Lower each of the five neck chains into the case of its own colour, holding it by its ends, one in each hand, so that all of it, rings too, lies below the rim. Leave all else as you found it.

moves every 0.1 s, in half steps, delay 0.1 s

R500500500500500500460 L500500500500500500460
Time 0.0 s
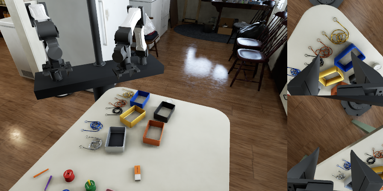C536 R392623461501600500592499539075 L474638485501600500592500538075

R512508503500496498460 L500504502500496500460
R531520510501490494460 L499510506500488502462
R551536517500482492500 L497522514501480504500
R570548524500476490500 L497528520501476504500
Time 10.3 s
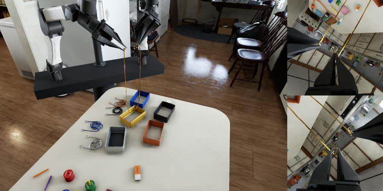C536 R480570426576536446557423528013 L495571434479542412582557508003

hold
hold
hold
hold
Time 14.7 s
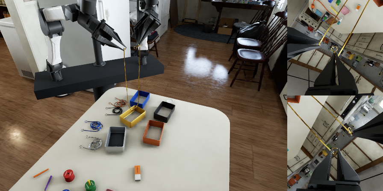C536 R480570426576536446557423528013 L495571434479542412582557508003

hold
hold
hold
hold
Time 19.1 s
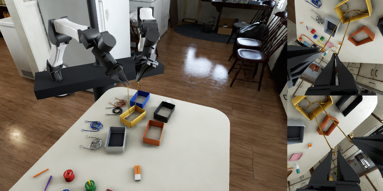C536 R482616427562572467579446529013 L492616434473573437585549521003

R509602506508486518500 L490616500519510499500
R506602508508486518500 L490614500519510499500
R506602508508486516500 L489610501516510500500
R507602506508486516500 L492606500515510499500
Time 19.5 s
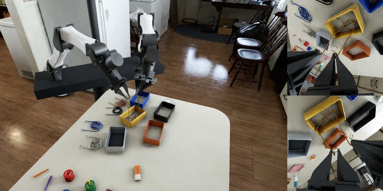C536 R482634427555580475582454533013 L492635434472580447586545522003

R507598506507486514500 L492602500513508499500
R506594508507486512500 L491598502513508499500
R504586507506486510500 L493594504513508499500
R507578506504486509500 L492588506511508499500
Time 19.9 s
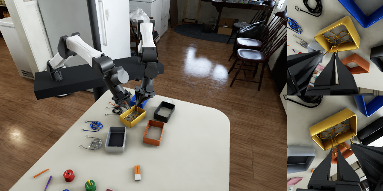C536 R482651428549586482584460537013 L492651434471584454588543522003

R507566506502488507500 L493576504
R507556506503488505500 L491564502504506499500
R505542505 L491548502504506499500
R507530504501492502500 L493538502504506501500
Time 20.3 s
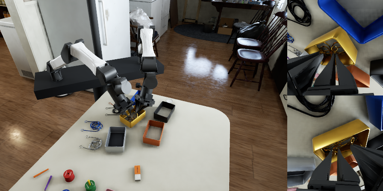C536 R483661428546588486583463542013 L492662434470586458588541522003

L494526500
R505512503
hold
hold
R502512507502496500510 L497510497500502500512
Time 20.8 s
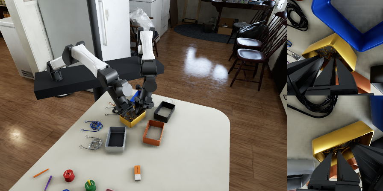C536 R483663428545588487583464543013 L491665434470586460589541521003

R502512507502496500508
hold
hold
hold
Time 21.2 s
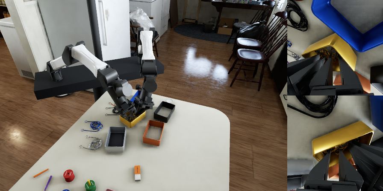C536 R483663428546588487583464543021 L491665434470586460589541521015

hold
hold
R497482505494494499500 L499476498499494498500
R492452506486490497500 L500446500499486498500
R482426514483486496500 L499426506499478496500
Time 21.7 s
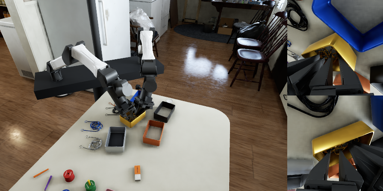C536 R483663428546588486582464545021 L491664434471587460588541524015

R479408519479484495508 L490418514501476496500
R469406527479480495500 L477420525505474497500
R453420538480478499500 L463428540511474499514
R434448552482478506500 L452446560517476498500
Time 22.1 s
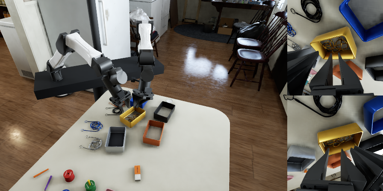C536 R477650432548586482576469557029 L490652437479588458584538538015

R417474562487478511500 L444466575523476498500
R402494572490476516500 L437484587530476495500
R395504575490476516500 L436496591531476493500
R394510577488474516500 L438506594529478491500
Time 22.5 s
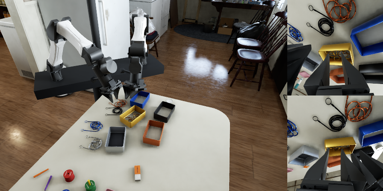C536 R461647443544588483569479569029 L479648450486594470578529556029

R395514575488474514500 L441514595530478489500
R400518570489474512500 L447524590528480486500
R404524565489476510500 L455534582524482485500
R413528561490478508500 L466546572523482483500
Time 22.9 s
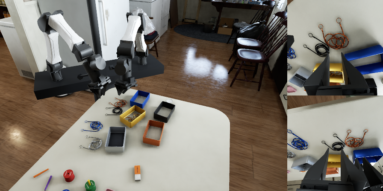C536 R442651456539591484559489580029 L469653466496599487571512569029

R423528553488480507500 L475554560521482483500
R442524541489482503500 L480552538515484483500
R460518527489486501500 L487548526510486486500
R478508513492490500500 L494536517
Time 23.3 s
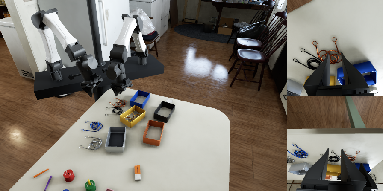C536 R429656465537591484550495587029 L464660474506600495564500577029

R490502506 L499524514
L500518510503498497500
hold
hold
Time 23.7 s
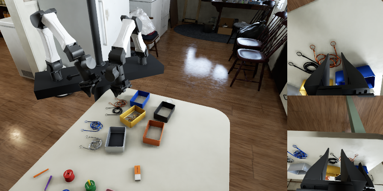C536 R427657466537591483548497588029 L463662475508600497561497579029

L501522502502500499500
L501534502
L503538503502500500500
L503536503
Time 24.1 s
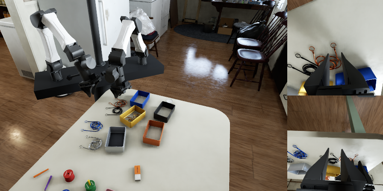C536 R427657466537591483548497588029 L463665475508600497561497579029

L501530502
L501526502
L502524507
L506524508
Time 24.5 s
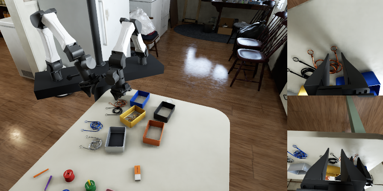C536 R427657466537591483548497588029 L463668475508600496561498579029

L508524510505502497500
L509528513505502495472
hold
hold
hold
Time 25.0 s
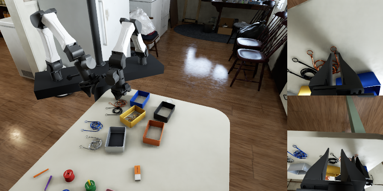C536 R427657466537591483548497588029 L464669475508600496561498579005

hold
hold
R508498500504500507500 L506496508495498503500
R517498496511502515500 L506464508488496507500
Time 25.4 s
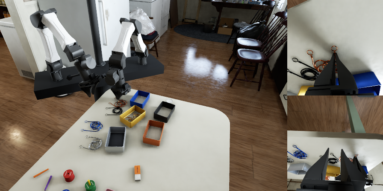C536 R427657466537591483548497588029 L464669475508600496561498579003

R535498490513502522500 L512440519483496510500
R552498488513500522500 L518428527479496511500
R569500488511496521500 L523434539479494509500
R581504489510494519500 L530450553482494508500
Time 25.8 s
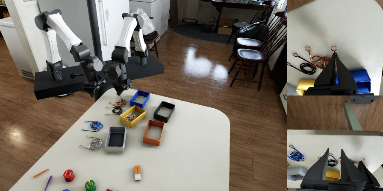C536 R432656465527596490548495587029 L465662479504599490560506580003

R587512489508494516500 L530468561486496507500
R587520491504494516500 L530480563488496505500
R574530494504496516500 L524486553488498505500
R554534499502496515500 L519488538489498503500
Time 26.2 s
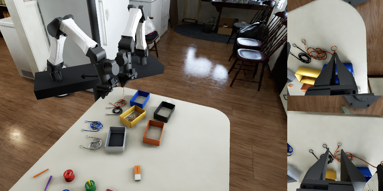C536 R448657463518598496545496589029 L471655489501598480558516580003

R529528501 L512492519
L506496508495498503500
R504508501501500504500 L503498503
hold
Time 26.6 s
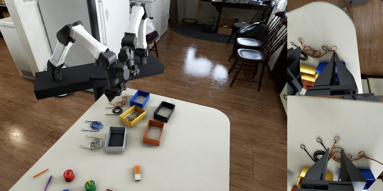C536 R455661462513599497544497590029 L473654494499597476557520580003

hold
hold
R492514508499502504500
R482522514501504504500
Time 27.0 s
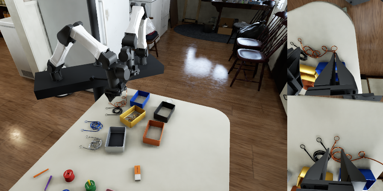C536 R455661462512599498544497590029 L473654494499597476557520580003

R479526517501506504500
R484516515500506502500
R494508507497506497500
R500504502495506495500
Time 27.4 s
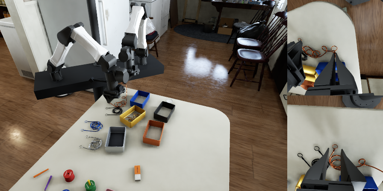C536 R452666465509600498546497589029 L473654494499597476557520580003

R500508500
R500514502498502500500
R497516503
R495520503500502502500
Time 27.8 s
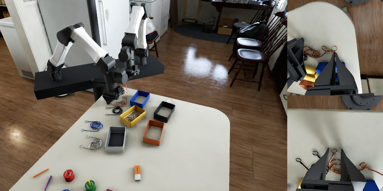C536 R451669465510599498548497588029 L473654494499597476557520580003

R491526504501502504500
R490528506501502504472
R490530508
hold
R486530505500500506500
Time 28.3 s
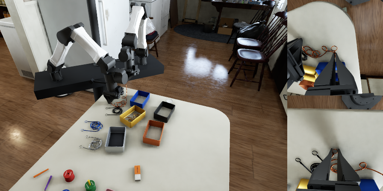C536 R451669465511599498548497588013 L473654494499597476557520580003

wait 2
R494500499500506500500 L502480484493502502500
R504472491498512491500 L503464470487506503500
R516438483494518482500 L508444452481508503500
R526406471490522473500 L508428444477510502500
R534378461488526464500 L509412438470512503500
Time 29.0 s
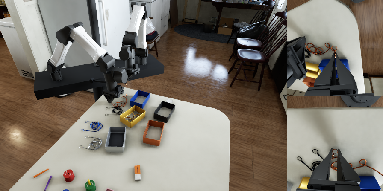C536 R452666464514599497553496585013 L474650491498596471559524577003

R540362456487528460500 L509398438468514502500
R540354456486528455500 L511386439465516502500
R534348461487528453500 L511378441461518501500
R526346469489528454500 L511372449459520500500
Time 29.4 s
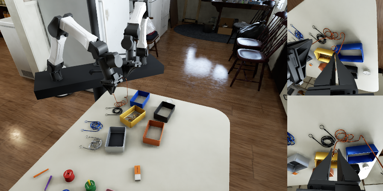C536 R458645458533593486564489576013 L475635480494589455564538566003

R525340473489528452500 L509364455457524498500
R524338477490528448500 L507356456456524495500
R521338481490526448500 L508354459454522493500
R524338479493524447500 L513354458453520490500
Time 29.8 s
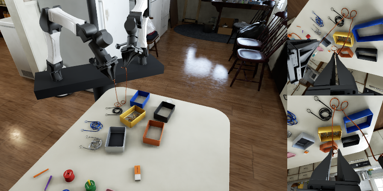C536 R462620453553581473572474565013 L476613471487575436573551546003

R527340476493524445500 L520356453451518488500
R531344468492522442500 L529368443454514485500
R534350461492522442500 L537380433455512481500
R545370443495522447500 L546400421460508478500
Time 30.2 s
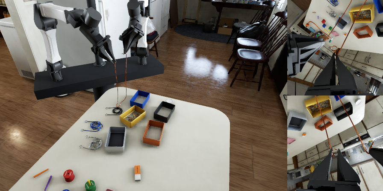C536 R466595449570560461570454555013 L479589463484557419581555522003

R555394427496524450500 L556420415465504477500
R566416409498524450500 L564440407469502476500
R570440400499524452500 L572456402473500475500
R574464393501522453500 L575468397476498473500
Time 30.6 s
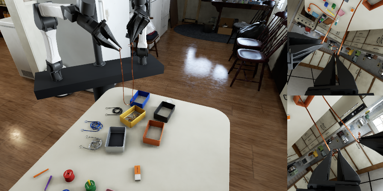C536 R476575438579535449559434547013 L489574449488540409589546508003

R577478387501520453500 L577476396476498473500
R575488387501518453500 L575484399476500471500
R573488390499516452500 L571490404478500472500
R563490402497512452500 L563494413480500474500
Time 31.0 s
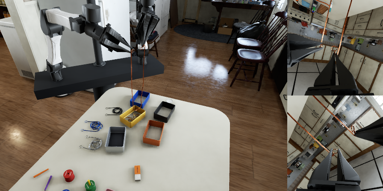C536 R490571419579514440544419539013 L502571431495529405595531504003

R554492415495510453500 L554496425483500477500
R543498426496508458500 L547498435484500480500
R536500437495508462500 L541496444486500482500
R530502448495506464500 L535496451486502482500
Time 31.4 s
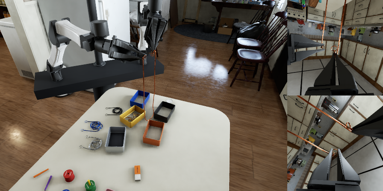C536 R501570405576491436522410539013 L512571418499521402599517502003

R521504456494504466500 L531494456488502483500
R514506462496502468500 L526496463489502485500
R508504469495502470500 L522494468491502487500
R506502475496502474500 L519496474490502489500
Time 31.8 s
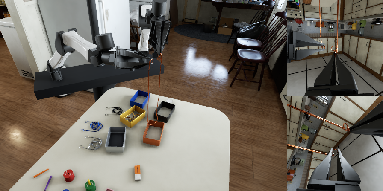C536 R506570398571474435503409541013 L517571410500515401600507501003

R503502480497502479500 L516494477492502492500
R498502483496502483500 L513494481492500492500
R497502487496500484500 L511492482494500492500
R497502489497500487500 L512494486
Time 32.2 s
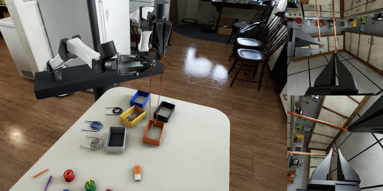C536 R507571395567463436492410543013 L518571407499512401600502499003

R496502491499502489500 L511496488495500495500
hold
R496502491 L508500492
hold
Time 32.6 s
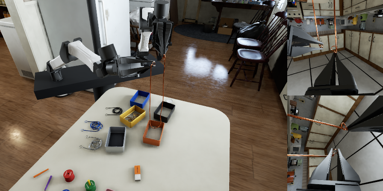C536 R507571395565459437487411544013 L519570406499510400600500499003

hold
hold
hold
hold
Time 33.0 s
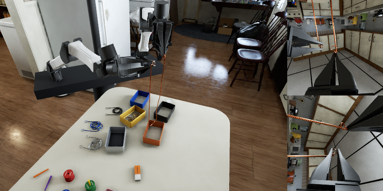C536 R507570395565459437487411544013 L519570406499510400600500499003

hold
hold
hold
hold
